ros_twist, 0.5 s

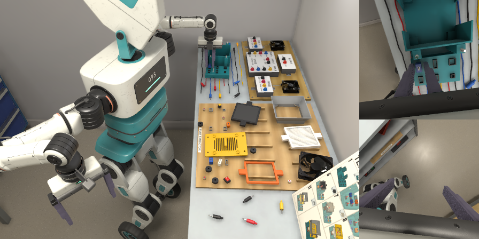R 220 -470 229, 0 0 -100, -40 -92 0, 128. L 114 589 51, 0 0 -100, 94 35 0, 25. Base. Camera 705 -711 993, -39 61 -69, 87 48 -6

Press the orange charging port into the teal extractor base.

right_twist: {linear: {x: 0.000, y: 0.000, z: 0.000}, angular: {x: 0.00, y: 0.00, z: 0.00}}
right_gripper: {position: 0.128}
left_twist: {linear: {x: 0.050, y: -0.070, z: 0.060}, angular: {x: 0.00, y: 0.00, z: 0.03}}
left_gripper: {position: 0.030}
cmd_vel: {linear: {x: 0.000, y: 0.000}, angular: {z: 0.000}}
